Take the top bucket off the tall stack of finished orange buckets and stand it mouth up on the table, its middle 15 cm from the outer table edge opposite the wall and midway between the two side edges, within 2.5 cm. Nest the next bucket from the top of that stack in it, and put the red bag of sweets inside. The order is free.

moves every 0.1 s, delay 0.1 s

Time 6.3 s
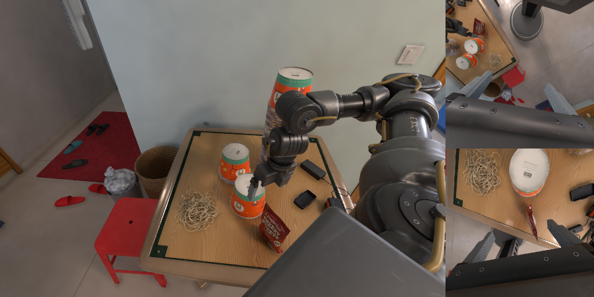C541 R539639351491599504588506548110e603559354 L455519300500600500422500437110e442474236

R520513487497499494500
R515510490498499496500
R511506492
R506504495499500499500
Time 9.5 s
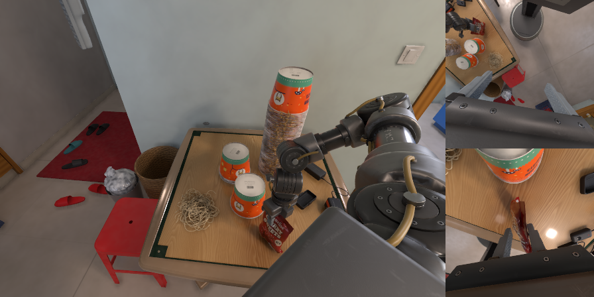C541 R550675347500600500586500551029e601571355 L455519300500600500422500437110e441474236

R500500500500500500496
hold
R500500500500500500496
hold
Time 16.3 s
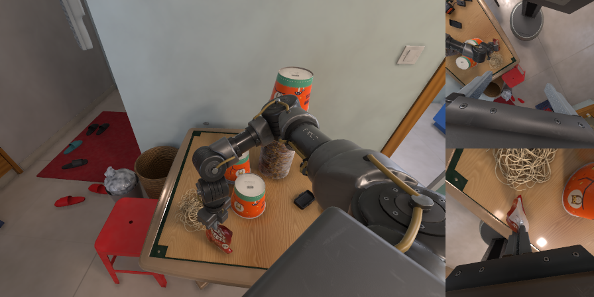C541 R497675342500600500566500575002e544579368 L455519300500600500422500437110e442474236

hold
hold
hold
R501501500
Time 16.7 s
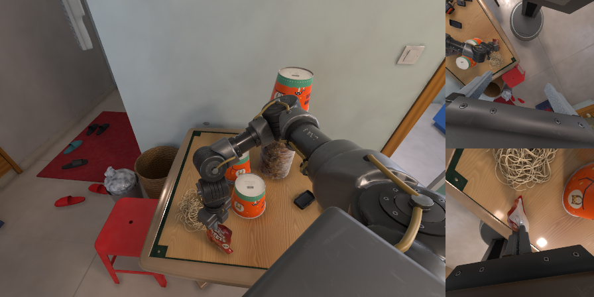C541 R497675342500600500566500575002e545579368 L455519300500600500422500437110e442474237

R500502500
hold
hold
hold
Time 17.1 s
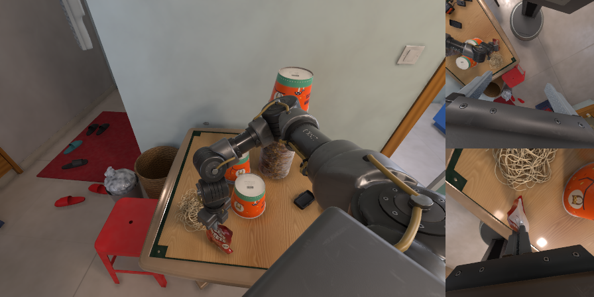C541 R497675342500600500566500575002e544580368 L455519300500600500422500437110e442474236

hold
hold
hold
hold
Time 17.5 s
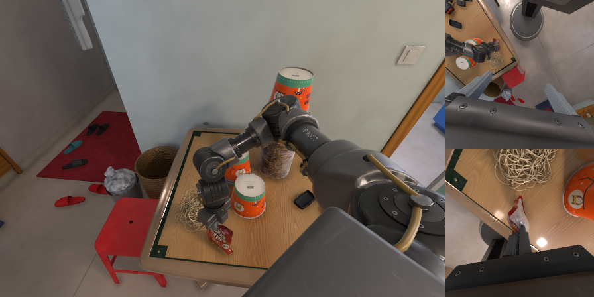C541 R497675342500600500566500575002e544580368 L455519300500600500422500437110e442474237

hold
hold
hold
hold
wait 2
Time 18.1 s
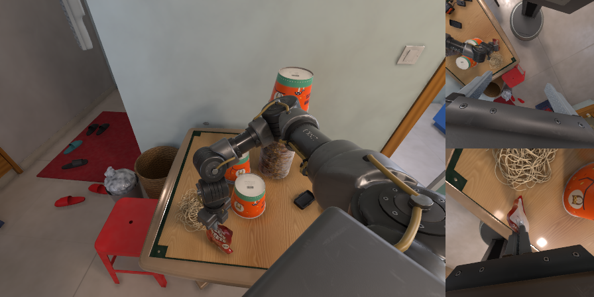C541 R497675342500600500566500575002e544580368 L455519300500600500422500437110e442474237

hold
hold
hold
hold
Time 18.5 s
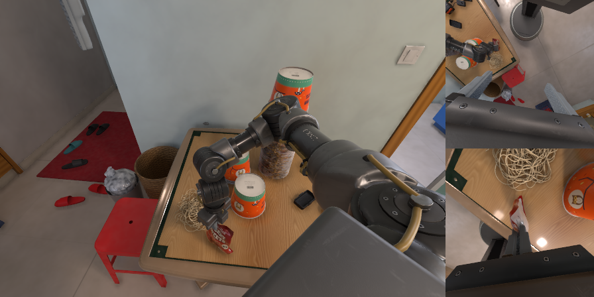C541 R497675342501600500566500575002e544580368 L455519300500600500422500437110e442474237

hold
hold
hold
hold
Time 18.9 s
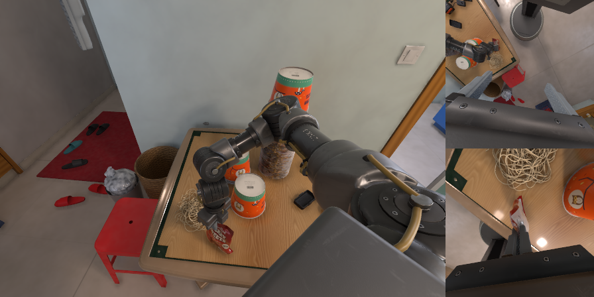C541 R497675342500600500566500575003e544580368 L455519300500600500422500437110e442474236

hold
hold
hold
hold
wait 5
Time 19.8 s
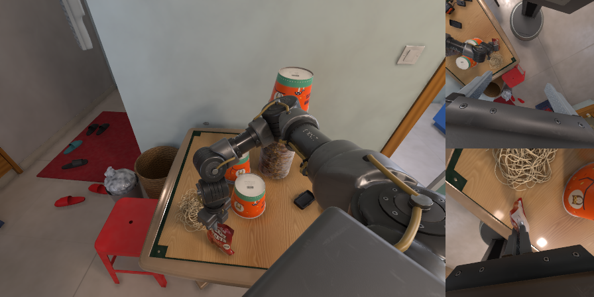C541 R497675342500600500566500575003e544580368 L455519300500600500422500437110e442474236

hold
hold
hold
hold
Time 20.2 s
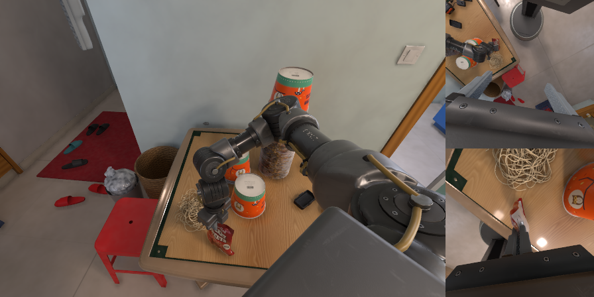C541 R497675342500600500566500575003e544580368 L455519300500600500422500437110e442474236

hold
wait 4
R500500500500500500537
hold
hold
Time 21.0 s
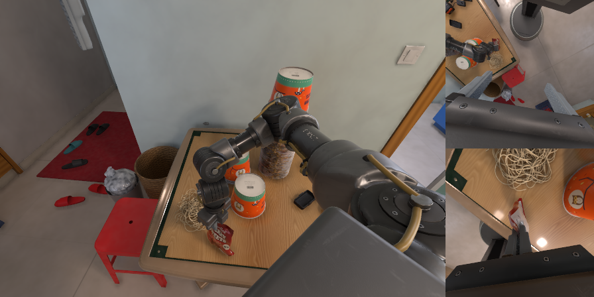C541 R497675342500600500566500575004e544580368 L455519300500600500422500437110e442474236

hold
hold
hold
hold
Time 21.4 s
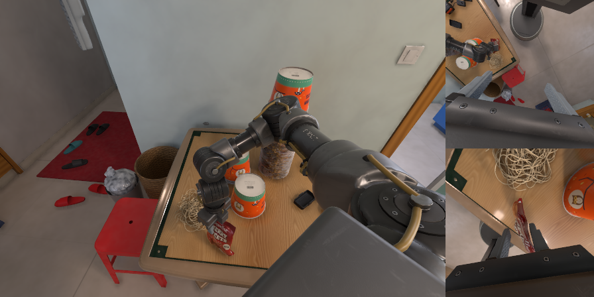C541 R497675342500600500566500575040e545580368 L455519300500600500422500437110e442474237

hold
R500496499
R500482499
R500467500e498472505
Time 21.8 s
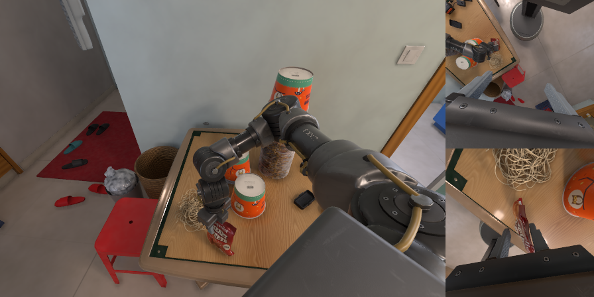C541 R497675342500600500566500575040e544579368 L455519300500600500422500437110e442474236

R500455500e498458507
R500457499e497456506
R500471499e498471503
Re498487501
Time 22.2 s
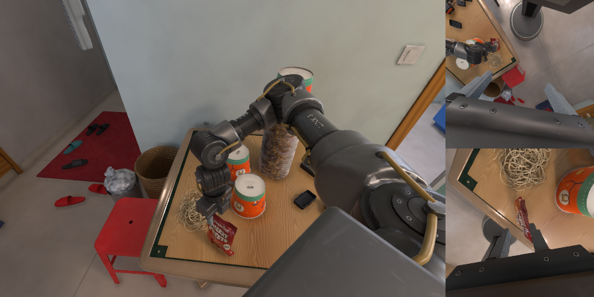C541 R497659342500600500566500575040e544566370 L455519300500600500422500437110e442474237

hold
R500501501500500500500
hold
R505497503500502503500
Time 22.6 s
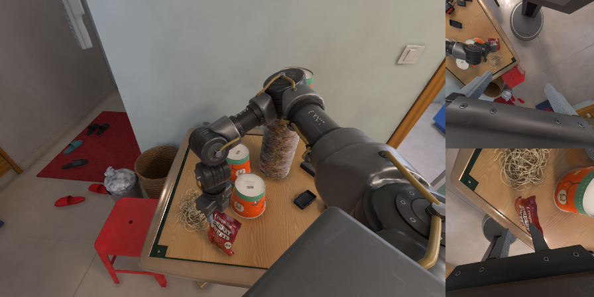C541 R497658342500600500566500575040e544563370 L455519300500600500422500437110e441474236

R516490509500508508500
R526485516500513513500
R532482520500515515500
R532482521500515516500
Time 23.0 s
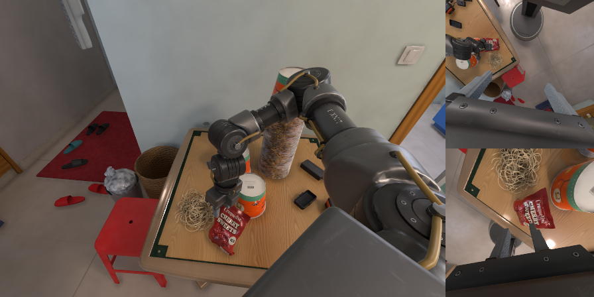C541 R502655345492600500572506569040e558562370 L455519300500600500422500437110e442474237

R531481521499514515500
R530481521499515515500
R530481521500515515500
R531481520500515516500
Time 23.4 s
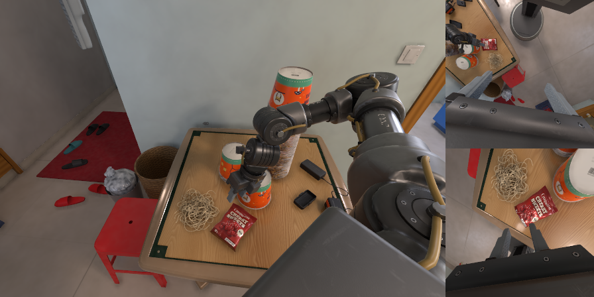C541 R515647354470595504582524552040e590561362 L455519300500600500422500437110e441474236

R531481520500514516500
R532481521499515515500
R532481522499515515500
R531481522500515515500
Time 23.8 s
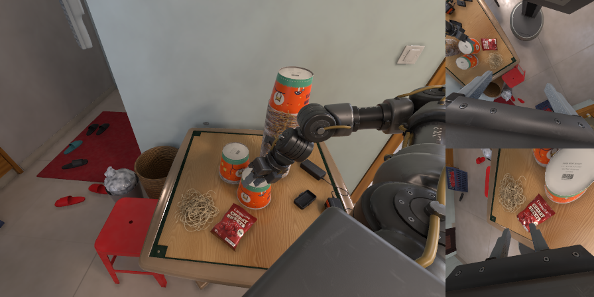C541 R526640361454588510584539538040e615561344 L455519300500600500422500437110e441474237

R531480522500515516500
R531480522500515516500e532501451
R532480522500515515500e527503455
R532480522500515515500e522506459
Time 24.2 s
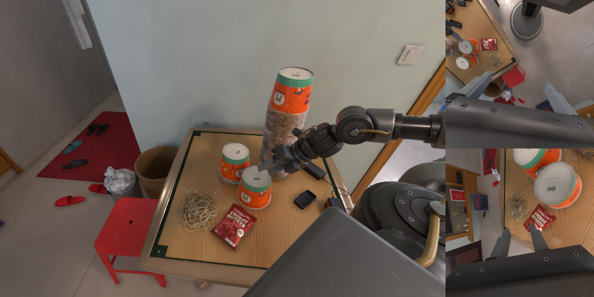C541 R538633369440578521580556521040e631560325 L455519300500600500422500437110e441474237

R533480522499515515500
R533480522499515516500
R532480522500514515500
R532480522500515515500
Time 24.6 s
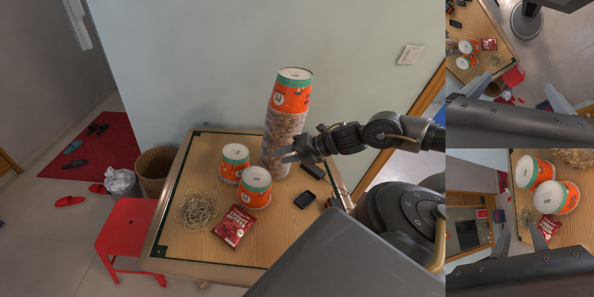C541 R552624379430563535568573504040e639562310 L455519300500600500422500437110e442474237

R533480523500515515500e508511472
R533480523500515515500e506514476
R534480523500514515500e505513477
R534480522500515515500e503515481
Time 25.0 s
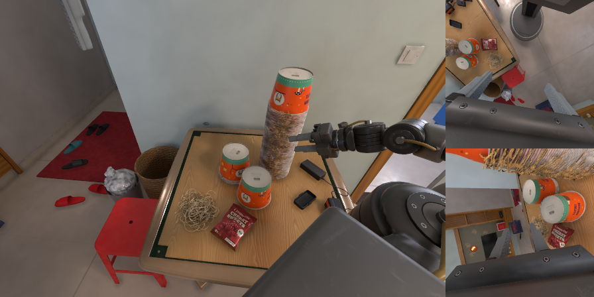C541 R565617388427549549552585492040e642565299 L455519300500600500422500437110e442474237

R535480522499515515500
R534480523500515516500
R532482524500515515500
R529484528501514514500
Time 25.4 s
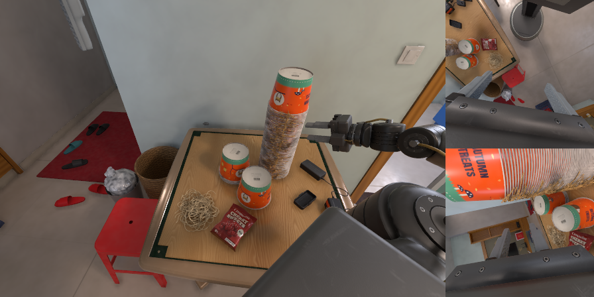C541 R577610395429536561533593484040e643570292 L455519300500600500422500437110e442474237

R523487533503511511500
R518492538505509508500
R513495542506508506500e491518524
R510497537505506504500
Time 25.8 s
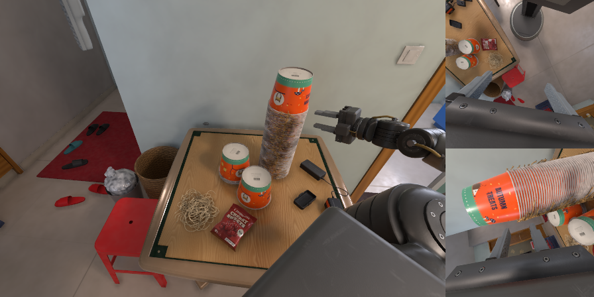C541 R587605409435522573515598484040e641576294 L455519300500600500422500437110e442474237

R505499521
R502500506501502501500
hold
hold
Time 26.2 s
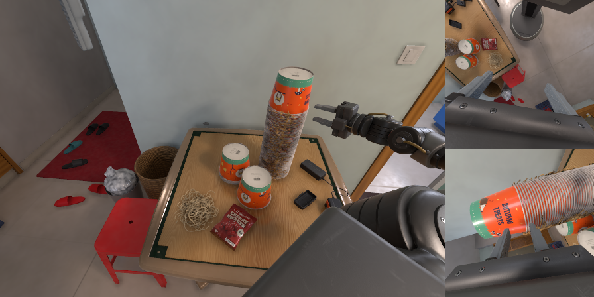C541 R590605417438517577511599487040e639580300 L455519300500600500422500437110e442474236

hold
hold
R496502508501499500500
R494503516502499501500
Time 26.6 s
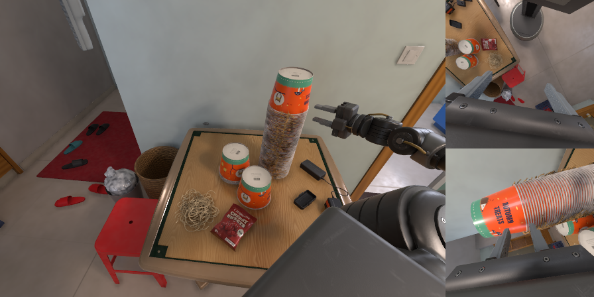C541 R590604417438517577510599487040e639580300 L455519300500600500422500437110e442474237

R491503521503500502500
R492503520502500502500
R494501513
hold
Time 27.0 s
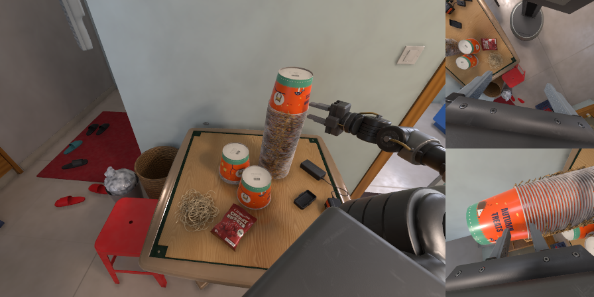C541 R586606424437513577508599490040e637582307 L455519300500600500422500437110e442474236

hold
hold
R500500499
hold
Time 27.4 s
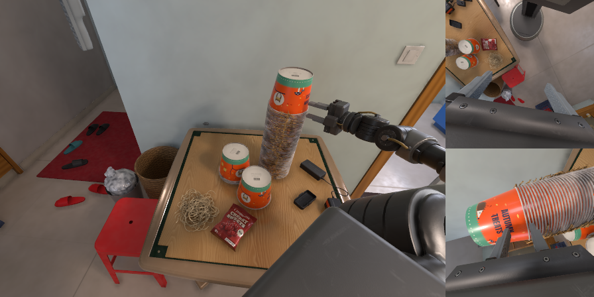C541 R586606425437513577508599490040e636582308 L455519300500600500422500437110e442474237

R498500502
R497500503501501501500
hold
R499500501
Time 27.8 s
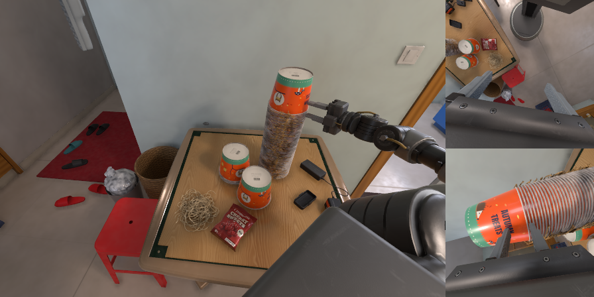C541 R586606426438512577508599491040e636582309 L455519300500600500422500437110e442474236

hold
hold
hold
R498499501499500499500
R497499502
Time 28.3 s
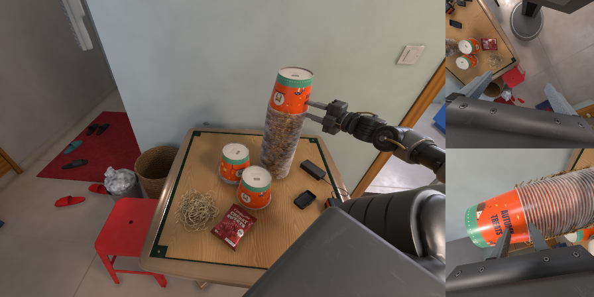C541 R586606426438512577507599491040e636582309 L455519300500600500422500437110e442474237

hold
hold
hold
R499500501
R498501502
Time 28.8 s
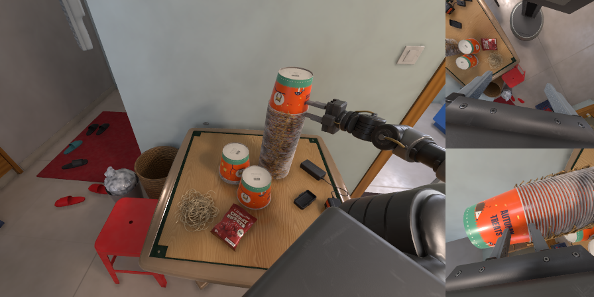C541 R585606426438513577508599490040e636582310 L455519300500600500422500437110e442474237

hold
R499500501
hold
hold
R499497500
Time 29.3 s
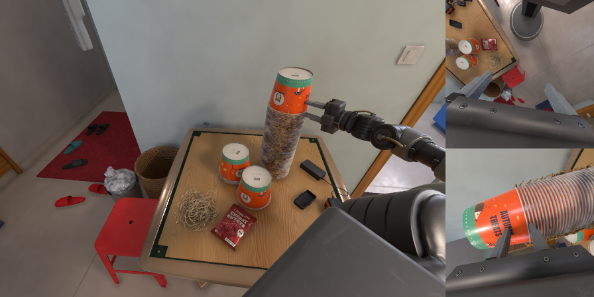C541 R585606427438513577508599490040e635582311 L455519300500600500422500437110e442474237

R499495500
R499493500
R499493500
R499493500
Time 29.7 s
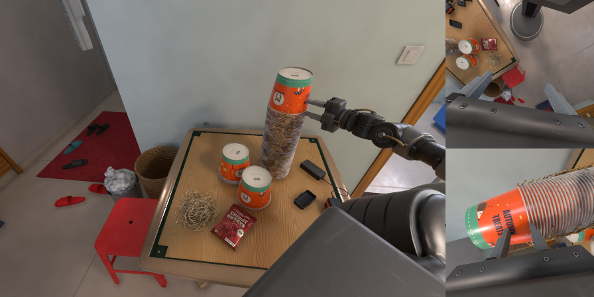C541 R584604427438513577508599490040e635581310 L455519300500600500422500437110e442474236

R500494500
R500495500
hold
hold
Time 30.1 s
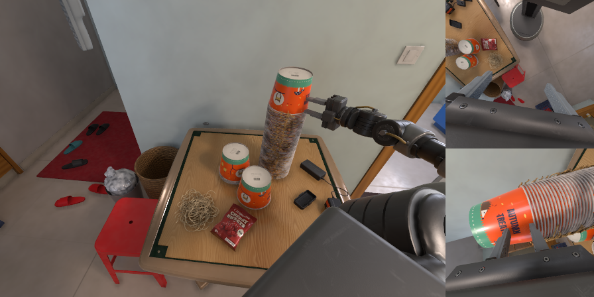C541 R584602427438513577508599490040e636580310 L455519300500600500422500437110e442474237

hold
R499499494503499495540
R499498489505498489540
R499497485507497486540
R498497485507497485540
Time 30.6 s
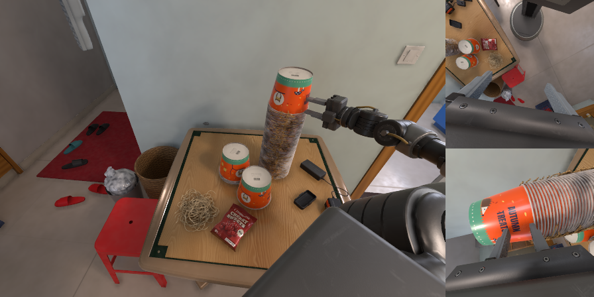C541 R584602426438514577512599492041e637579309 L455519300500600500422500437110e442474236

R495499489506497485540e504492494
R493500494504497484533
R491501498504497484500
R490501498504496483500
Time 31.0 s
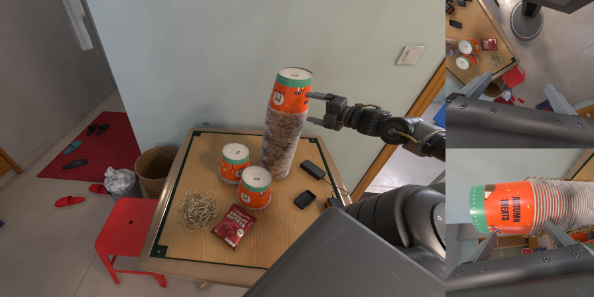C541 R583601422438520576532595501098e638575307 L455519300500600500422500437110e442474237

R491501498503495483500
R492501497503495483500
R493501497503495484500
R492502497503495484500
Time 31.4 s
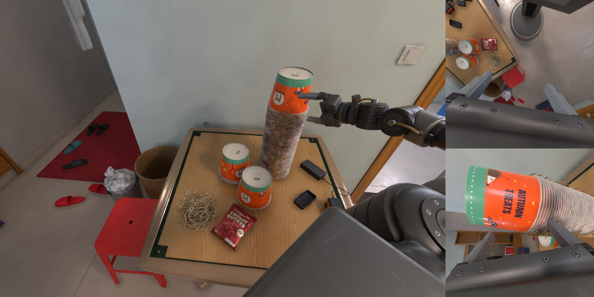C541 R579602421440532574554584508110e638569309 L455519300500600500422500437110e442474236

R490502501502495486500
R490503505501496487500
R493503506500497492500
hold
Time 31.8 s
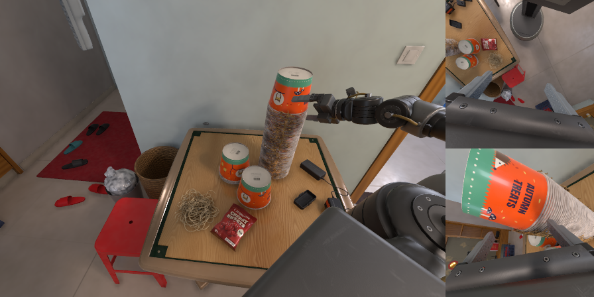C541 R576603421443541571568571514110e637565313 L455519300500600500422500437110e442474237

hold
R500499499
hold
hold
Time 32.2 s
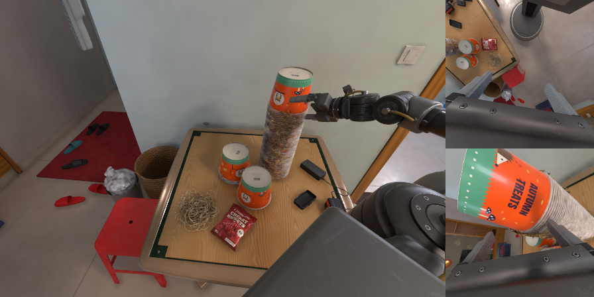C541 R575603422443543570571569515110e637564314 L455519300500600500422500437110e442474236

hold
R498499502
R496499504
R495499505
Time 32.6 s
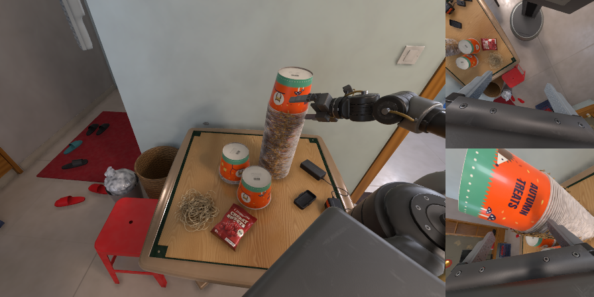C541 R575603422443543570571569515110e637564314 L455519300500600500422500437110e442474236

R496500505
R498500503
hold
hold
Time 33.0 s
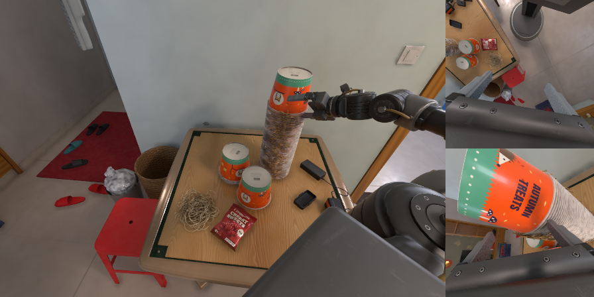C541 R574603424443543570571569515110e636564316 L455519300500600500422500437110e442474237

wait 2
R499498501
R499496501
R498495501
R499495501
R499494500
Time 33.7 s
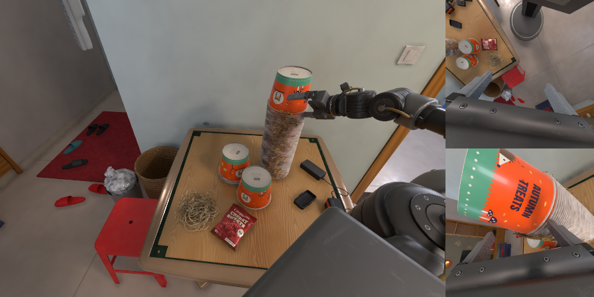C541 R573602424443543570571569515110e636563316 L455519300500600500422500437110e442474236

R499494500
hold
hold
hold
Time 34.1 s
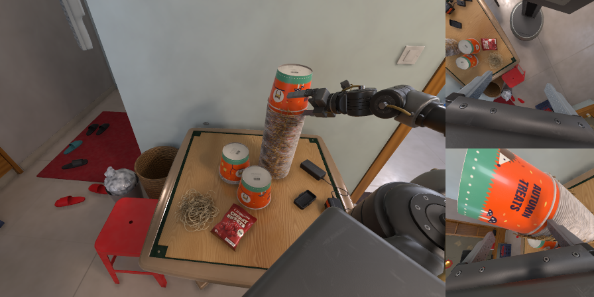C541 R573600424443543570570569515110e636563317 L455519300500600500422500437110e442474237

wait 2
R499496500
R499492501e500502499
R499489501e500503501 Le500500500
R499489501
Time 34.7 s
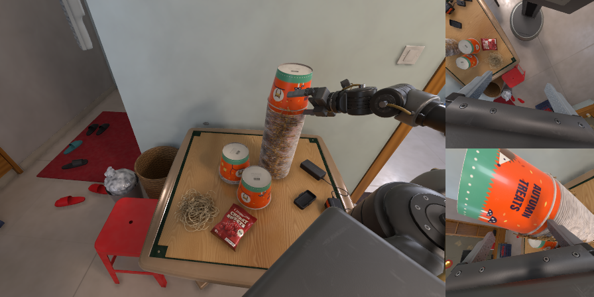C541 R573599424443543570570569515110e635563317 L455519300500600500422500437110e441474237

R499489501
R499491501
R499491501
R498490501
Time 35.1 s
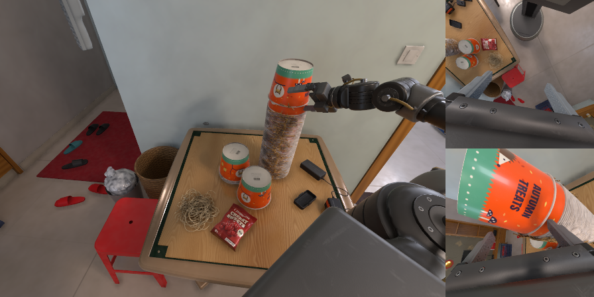C541 R573595425443543570570569515110e635563317 L455519300500600500422500437110e442474237

hold
hold
R500499500
hold
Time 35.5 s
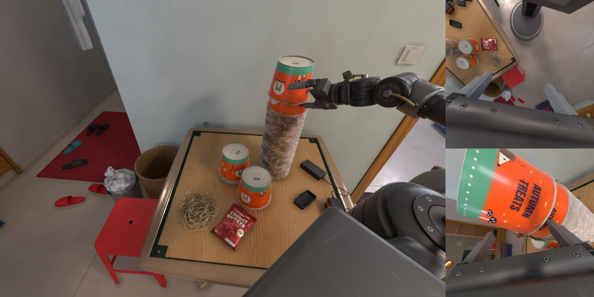C541 R572593425443543570570569515110e635563318 L455519300500600500422500437110e442474237

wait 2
R501498500501502505500
R502496500502503510500
R503495500503503513500
R504495500503503513500
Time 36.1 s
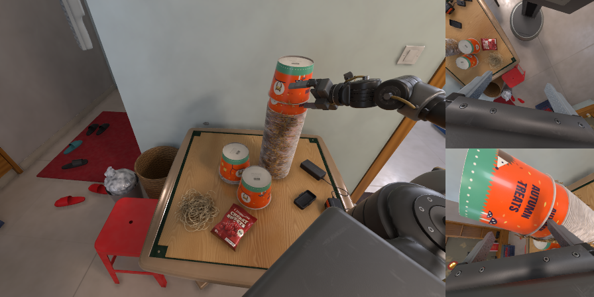C541 R573592425442539572567573514110e636564316 L455519300500600500422500437110e442474236

R504495500502503514500
R504495500501503515500
R504494500501503516500
R506494500501503516500
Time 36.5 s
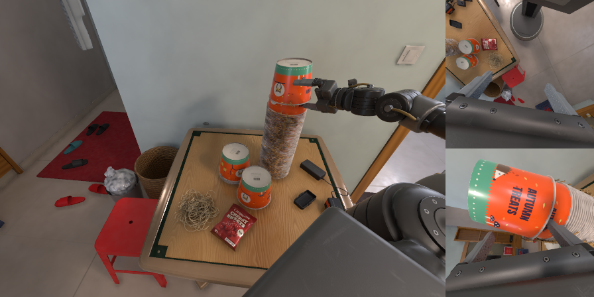C541 R574590425439526575553584514110e637567313 L455519300500600500422500437110e442474237

R506495501500502516500
R507495501498502516500e499516497
R507495502496502517500
R506495502496502516500
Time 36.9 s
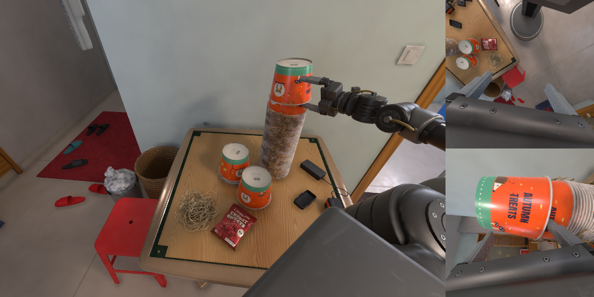C541 R576588426438514577537592513110e637572311 L455519300500600500422500437110e442474237

R504497501498501510500
hold
R500500499500500501500
R499500500
